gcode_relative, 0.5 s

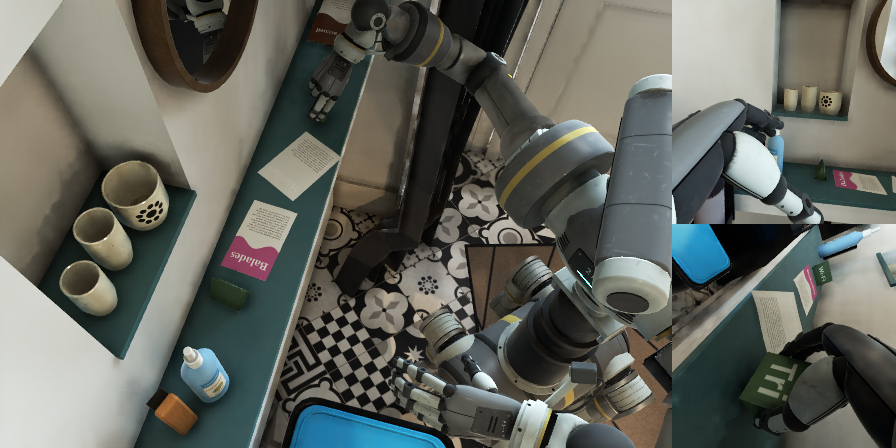R 317 -588 44, 29 -33 -90, 76 65 1, 55, tips 13 7 105, 20 75 106, 5 74 105, -8 35 47, -18 35 42. L 493 6 259, -3 -82 -57, -88 30 -38, 81, tips 13 10 103, 18 -89 104, 3 -89 105, -11 -90 102, -24 -88 86. Camera 696 116 954, -25 -42 -87, -86 51 0

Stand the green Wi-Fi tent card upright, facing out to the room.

T1 G91 G1 X0.0 Y-0.2 Z-20.3 A-0.1 B-0.1 C4.0 S40.9
